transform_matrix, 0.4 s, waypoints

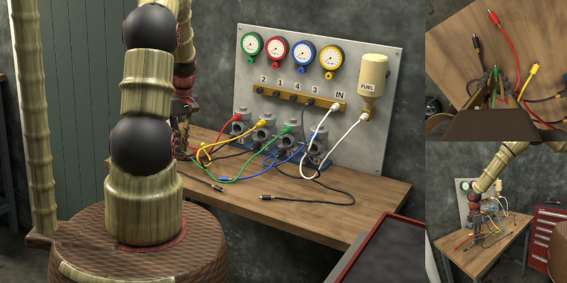R 661 73 31, 2 3 -100, 69 -72 -1, 13. Base. Camera -915 -298 746, 91 15 -39, 18 -98 3
matrix: 0.720 0.694 0.020 0.661 0.694 -0.720 0.028 0.073 0.034 -0.006 -0.999 0.031; gripper: 0.013
base: 0.000 0.000 0.000

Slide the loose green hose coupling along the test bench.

matrix: 0.719 0.695 0.026 0.661 0.694 -0.719 0.028 0.073 0.038 -0.002 -0.999 0.025; gripper: 0.001
